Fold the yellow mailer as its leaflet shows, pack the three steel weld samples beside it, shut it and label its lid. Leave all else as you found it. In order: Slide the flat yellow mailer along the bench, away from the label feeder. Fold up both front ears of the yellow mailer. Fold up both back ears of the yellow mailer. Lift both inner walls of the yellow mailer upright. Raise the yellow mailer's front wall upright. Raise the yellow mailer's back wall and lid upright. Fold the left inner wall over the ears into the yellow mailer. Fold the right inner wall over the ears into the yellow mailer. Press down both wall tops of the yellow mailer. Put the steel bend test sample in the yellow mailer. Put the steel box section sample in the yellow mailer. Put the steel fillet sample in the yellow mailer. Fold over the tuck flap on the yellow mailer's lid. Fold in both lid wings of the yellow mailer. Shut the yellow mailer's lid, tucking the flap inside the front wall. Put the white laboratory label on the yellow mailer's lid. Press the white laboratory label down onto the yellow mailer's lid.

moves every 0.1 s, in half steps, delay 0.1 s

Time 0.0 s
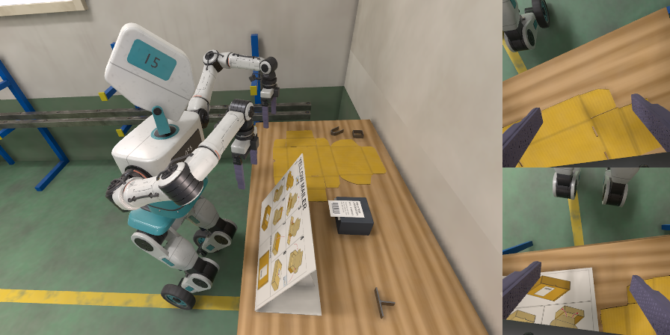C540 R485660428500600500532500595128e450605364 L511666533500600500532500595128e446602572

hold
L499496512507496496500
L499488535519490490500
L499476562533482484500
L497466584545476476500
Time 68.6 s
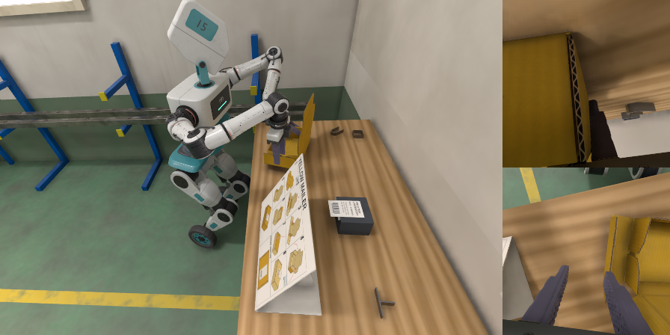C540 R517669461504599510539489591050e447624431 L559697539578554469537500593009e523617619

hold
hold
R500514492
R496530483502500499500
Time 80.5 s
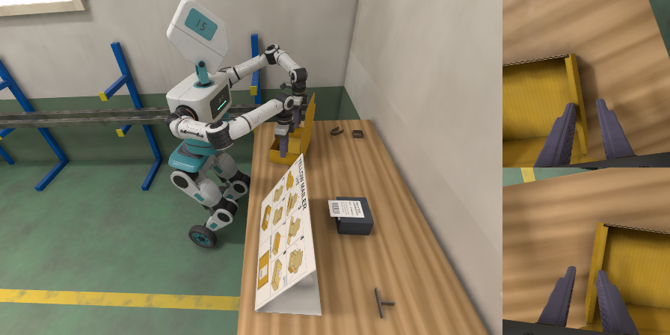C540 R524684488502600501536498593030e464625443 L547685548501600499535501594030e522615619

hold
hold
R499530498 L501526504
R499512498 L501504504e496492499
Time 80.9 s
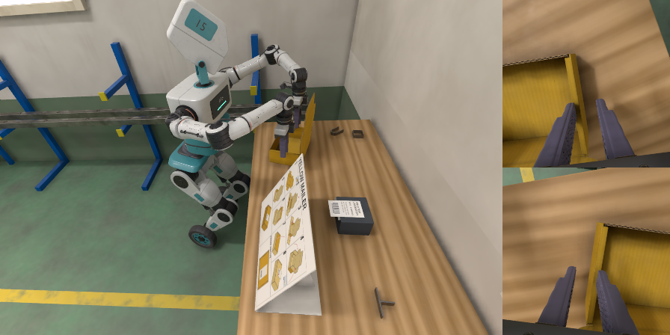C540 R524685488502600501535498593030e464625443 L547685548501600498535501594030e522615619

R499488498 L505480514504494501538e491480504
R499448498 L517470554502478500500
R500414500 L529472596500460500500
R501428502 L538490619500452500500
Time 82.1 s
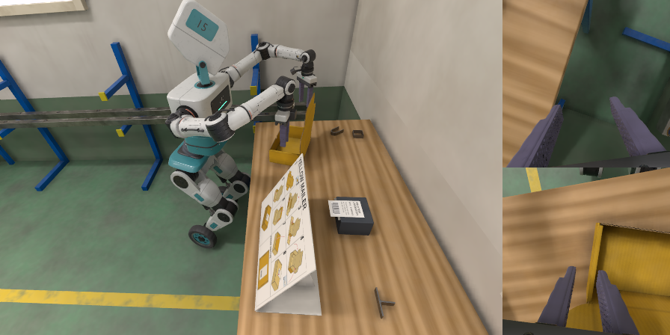C540 R524669488500600500536500593030e464618446 L566683606500600499454501589068e509619654

L542508622502450500500
L542508622502450500500
L539508615502452499500
L528506585502464499500
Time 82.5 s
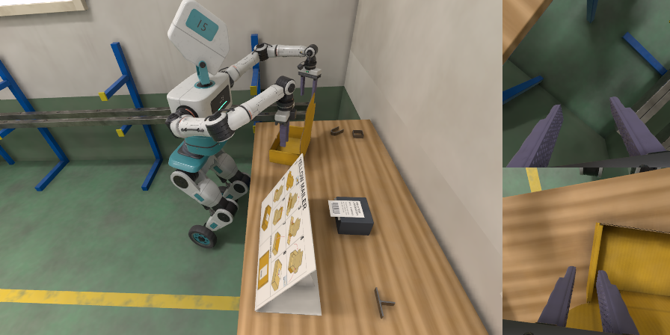C540 R524669488500600500536500593030e464618446 L575684633499600499424500565068e506623660

L516504549502480499500
L509502521502492499500
hold
L502500500
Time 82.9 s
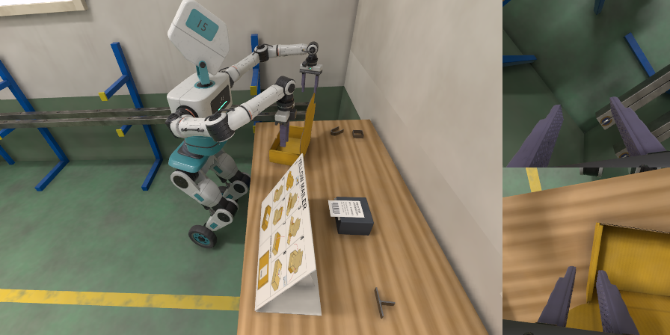C540 R524669488500600500536500593030e464618446 L579685646499600500413500550068e506624660

L500500498500500500500
hold
B500500499
B500500492
B500500480
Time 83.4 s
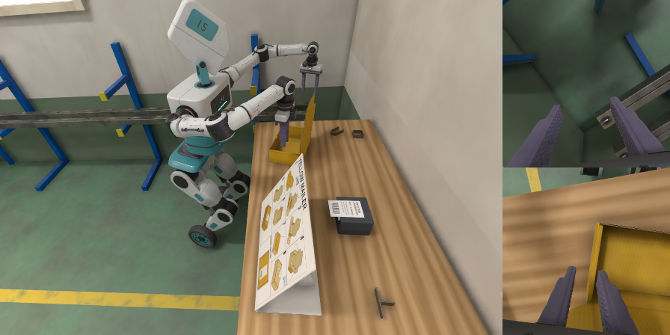C540 R524669487500600500536500593030e464618446 L579685646499600500413500549068e506624660

R499500498 L500500498 B500500466
B500500453
R499500498 L503500497 B500500442
B500500434
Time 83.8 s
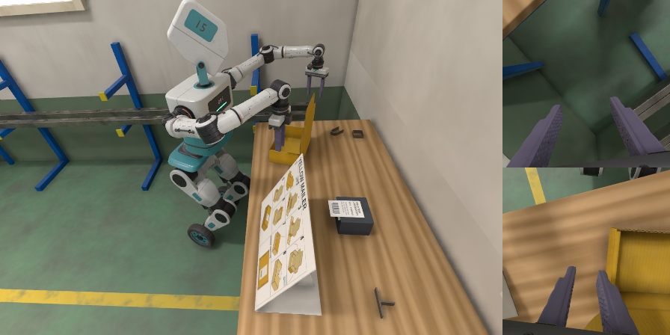C540 R517669478500600500545500590030e453618442 L587685630499600500418500557068e515624651

B500500429
B500500427
B500500428
B500500432
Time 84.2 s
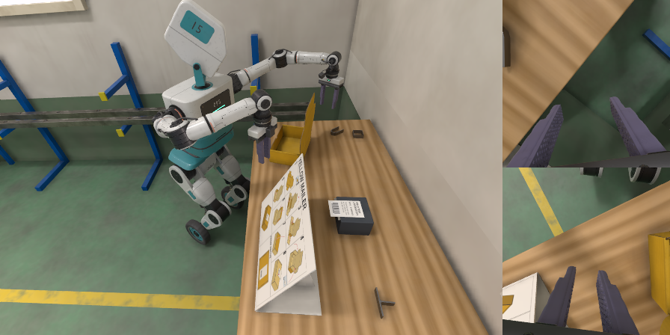C540 R498669458500600500562500578030e428618437 L599685592499600500432499573068e533624628

B500500439
B500500449
B500500460
L500500502 B500500474
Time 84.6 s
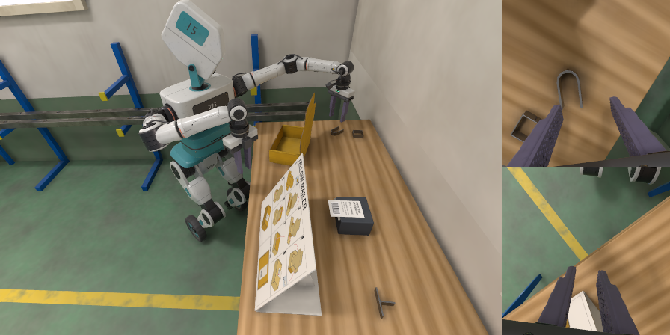C540 R478669445500600500576500565030e406618437 L602685558499600501447499585068e545624605

R502500500 B500500488
L501500504
hold
hold
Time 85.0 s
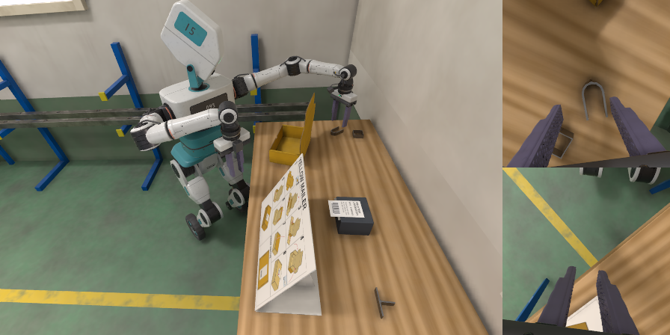C540 R473669442500600500579500561030e400618438 L602685549500600501451499587068e547624599

R500500500
hold
hold
L500522506500498500500
L499546512
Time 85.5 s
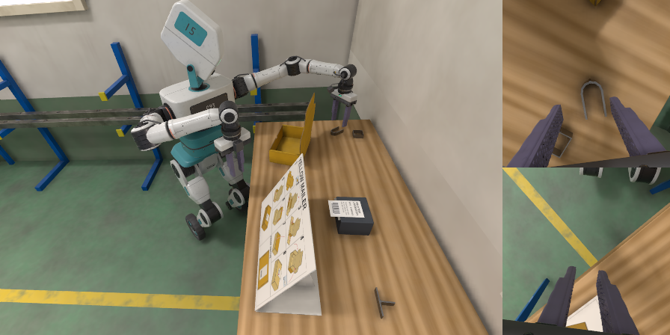C540 R473669442500600500579500561030e400618438 L602685550500600500451500587068e547624599

L500566516500498500500
L499570514498498500500
L500554508
L500532502500498500500
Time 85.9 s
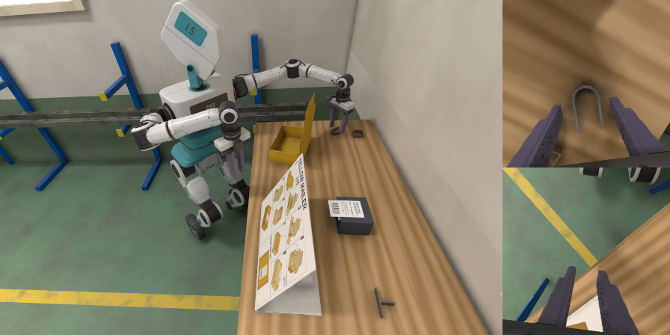C540 R473669442500600500579500561030e400618438 L602699553500600500449500586068e547629603

L500514498
L500504500
hold
L500498500500500500460
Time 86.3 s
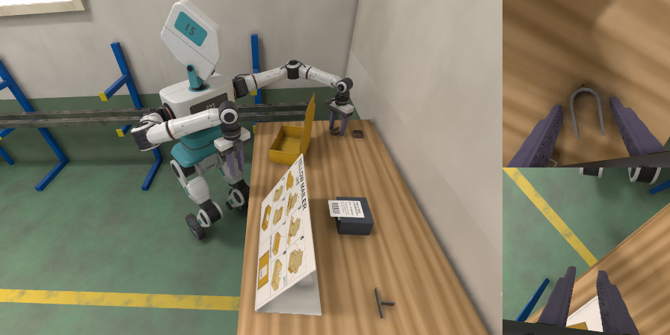C540 R473669442500600500579500561030e400618438 L602702553500600500449500586068e547631603

L500500500500500500460
L500500500500500500460
hold
hold
L500500500500500500460
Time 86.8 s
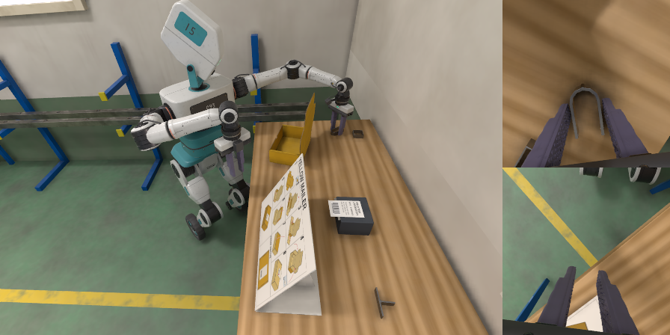C540 R473669442500600500579500561030e400618438 L602702553500600500449500586039e547631604

L500500500500500500490
L500500500500500500490
L500496500500500500490
L500476500
L500458498
L499468498
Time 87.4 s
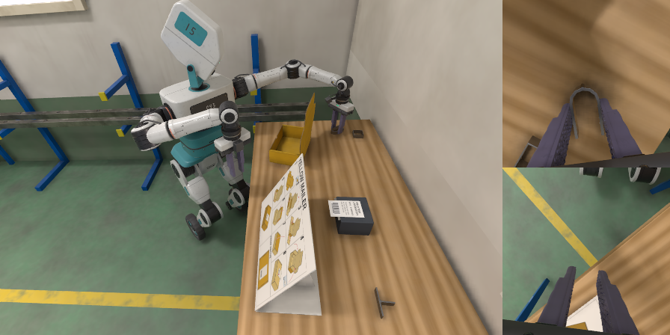C540 R473669442500600500579500561030e400618438 L602699553500600500449500586039e547630604

L500488500
hold
hold
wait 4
L499498504
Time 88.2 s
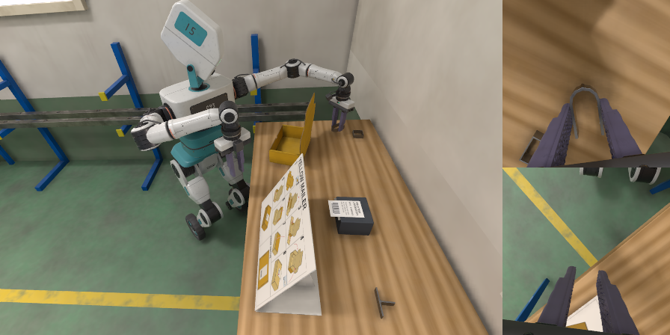C540 R473669442500600500579500561030e400618438 L602696553500600500449500586039e547629603

hold
hold
hold
R500498500 L498496500
R500488500e500488500 L498488500e500484502
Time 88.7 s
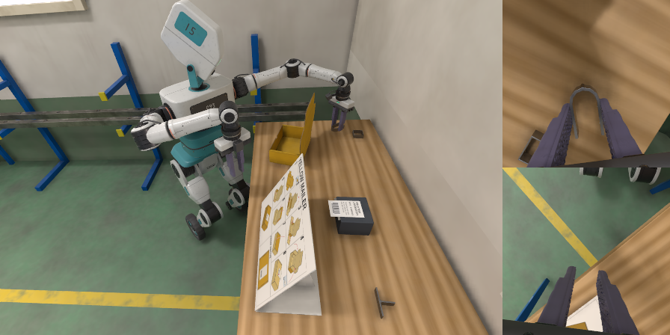C540 R473669442500600500579500561030e400618438 L602696553500600500449500586039e547629604

R500474500e500472500 L500472500e500468502
R500460500e500460500 L500458500e500456502
R500450500e500454500 L500448500e500452502
R500442500e501448502 L500442500e498450500
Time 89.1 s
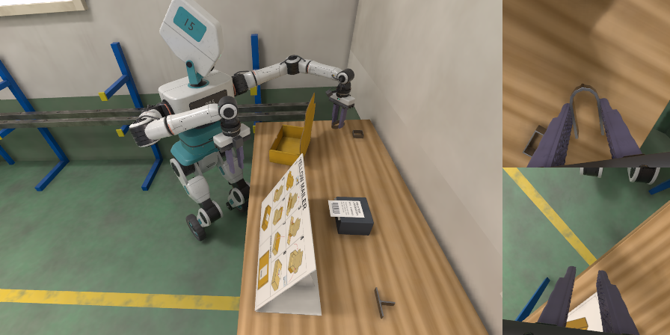C540 R473664442500600500579500561030e400613438 L602690553500600500449500586039e547623604

R500450500e500452502 L500450500e500454500
R498454500e500456500 L500454500e500456500
R498458500e500458500 L500458500e500456502
R500458500e500458500 L500458500e500456502
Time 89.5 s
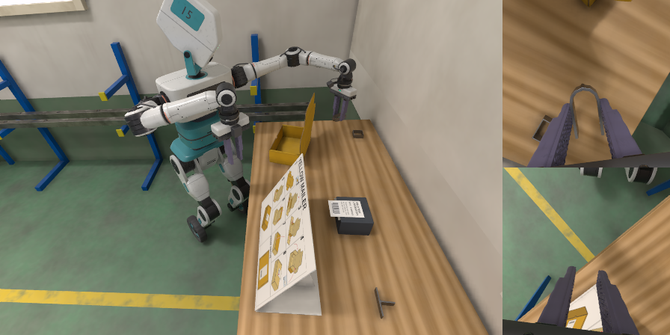C540 R473652442500600500579500562030e400602439 L602679553500600500449500586039e547613604

R500460500e500458500 L500460500e500458502
R500466500e499460498 L500466500e500460502
R500480500e499474498 L500480500e500472502
hold
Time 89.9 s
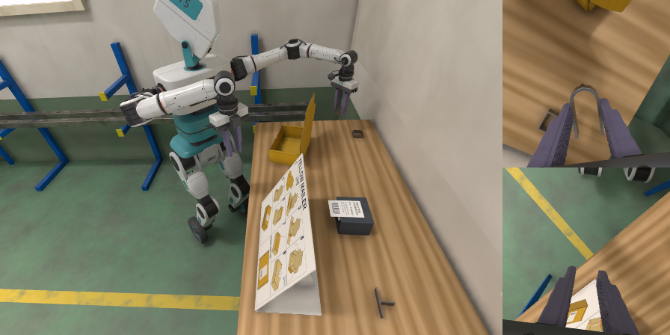C540 R473643442500600500579500561030e400593438 L602670553500600500449500586039e547604604

hold
R500500500
hold
hold
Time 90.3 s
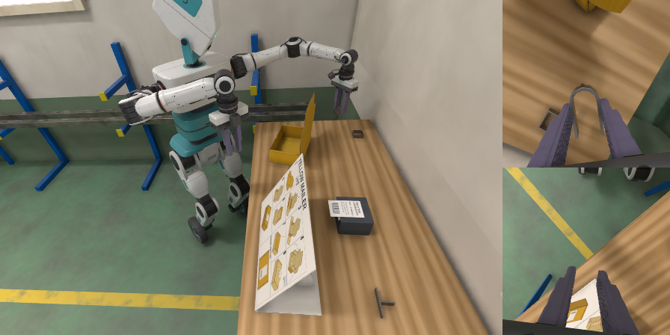C540 R473643442500600500579500561030e400592438 L602670553500600500449500586039e547602604

L467498518500494500500
L430498540500486500500
L405500559498480500500
L391500565500476502500
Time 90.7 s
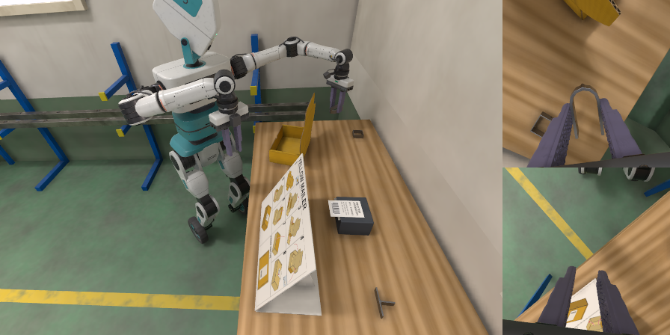C540 R473643442500600500579500561030e400592438 L595670557501600500445500583039e544605613

L386502566500476502500
L384500568501476502500
L382502567501474504500e437578569
L385502554501474504500e438562559
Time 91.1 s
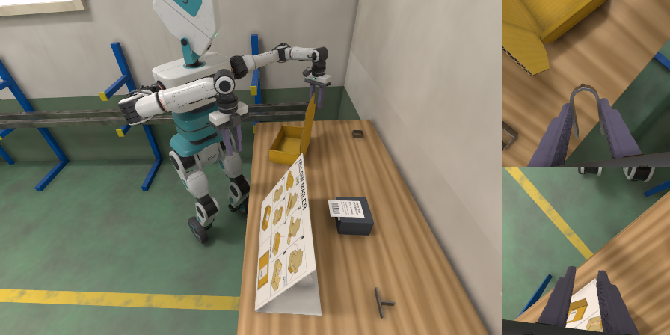C540 R473643442500600500579500561030e400592438 L571670571502600499431502572039e532620635

L401500500501474502500e473514526
L416500442501474502500
L435500399501476504500
L450500378499478504500
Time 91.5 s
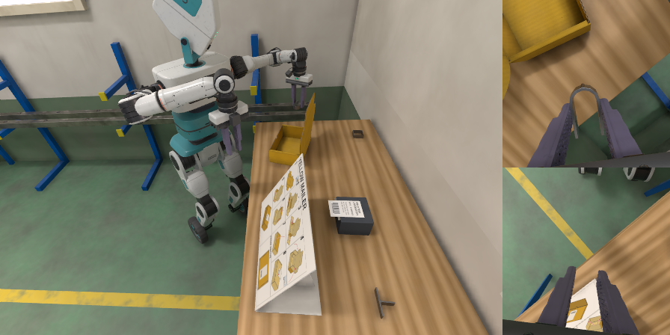C540 R473643443500600500579500561030e400592438 L549670572502600500418502557039e527625640

L458500372500480502500
L459504374498480501500
L463528392498480501500
L472560415498482501500
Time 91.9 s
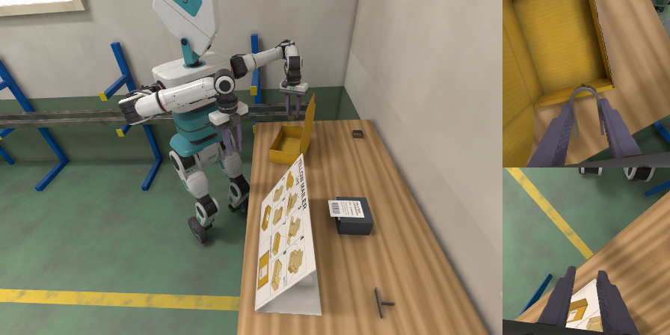C540 R473643442500600500579500561030e400592438 L540670545501600501410501544039e542609620

L484596451498488501500e519496443
L495616480498494501500
L501602496
L500576500
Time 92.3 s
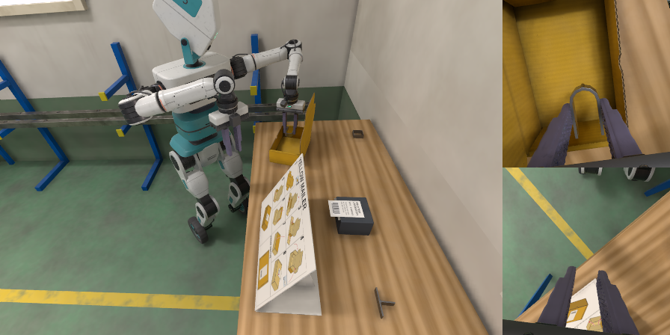C540 R473643442500600500579500561030e400592438 L536689534500600501406500535039e547607606

L500548500
L500526500498500500512
L500510500
hold
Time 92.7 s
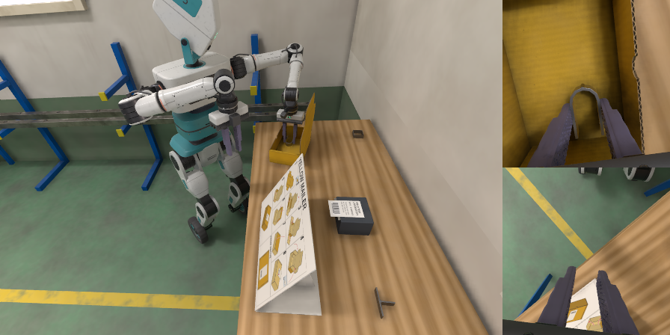C540 R473643442500600500579500561030e400592438 L536701534500600500406500535039e548610604

hold
L500496500
L500472500
L500442500
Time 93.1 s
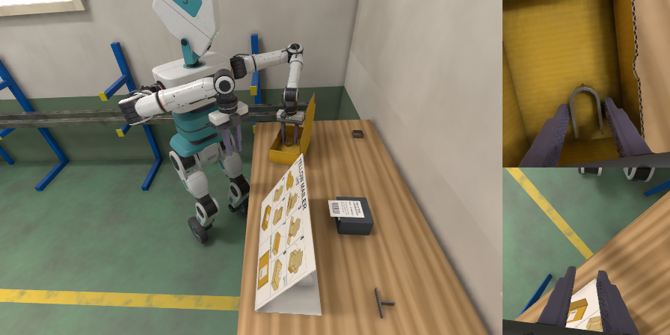C540 R473643442500600500579500561030e400592438 L536701534500600499406500535051e548611605

L500406500
L501384504502504499500e492466516
L508390525506524491500
L518412550510542486527
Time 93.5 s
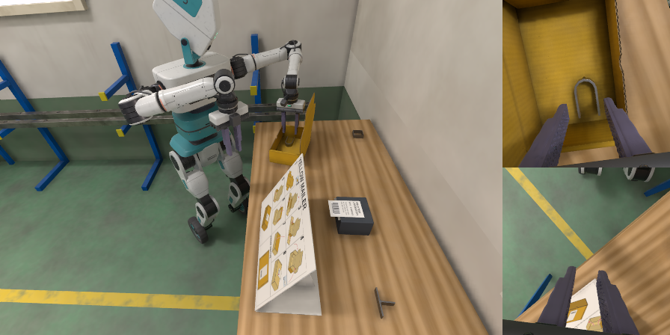C540 R473643442500600500579500561030e400592438 L536682534501600499407501536051e546606608

L532452586512548484500
L543484616512546484500
L546498629510546486500
L548500630510546484500
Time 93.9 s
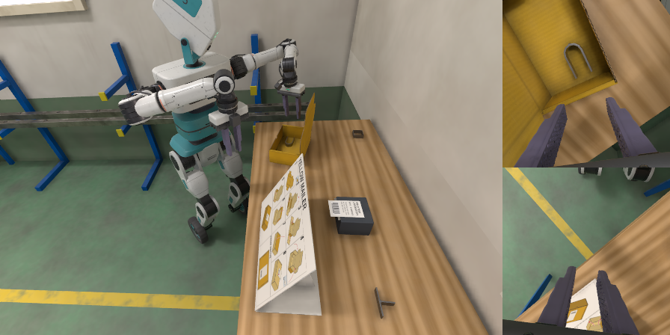C540 R473643442500600500579500561030e400592438 L542670551513599504424507564068e540611623

L553502625512548484500
L563502609512546484500
L589500549512540484500e466508531
L613500485512536486500
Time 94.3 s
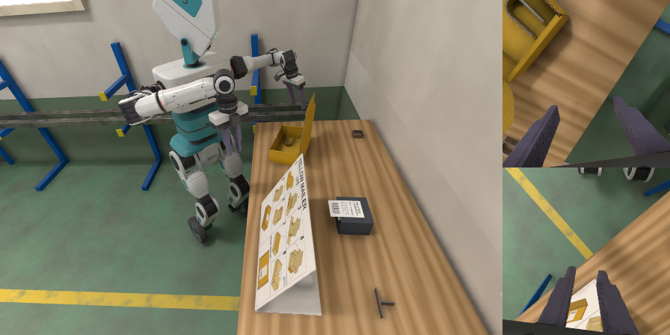C540 R473643442500600500579500561030e400592438 L554670577525597502452510587078e521628644

L623502446509532488500
L622502434507528489500
L620500431507526489500
L621500429505528489500
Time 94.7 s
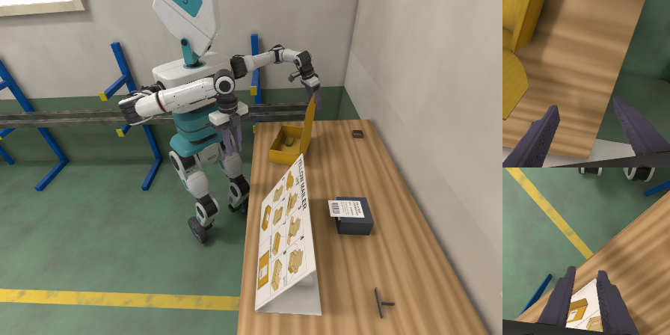C540 R473643442500600500579500561030e400592438 L579670569533595501474507596078e530620637

L623500430505528487500
L622502432505528487500e545470421
L620506431505528489500e539468417
L614516434503528488500
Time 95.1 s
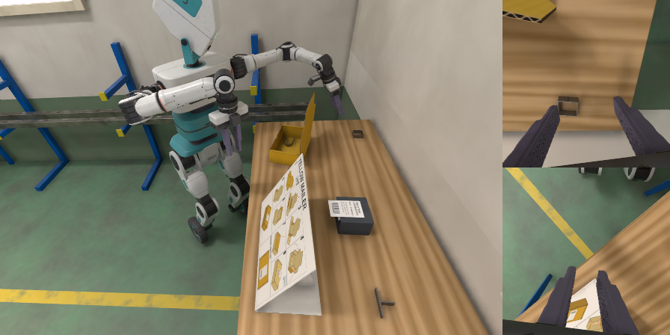C540 R473643442500600500579500561030e400592438 L605670554539592499495504600078e541612621

L580558454503524488500
L543598476502520490500
L519588490502514492500
L507556498
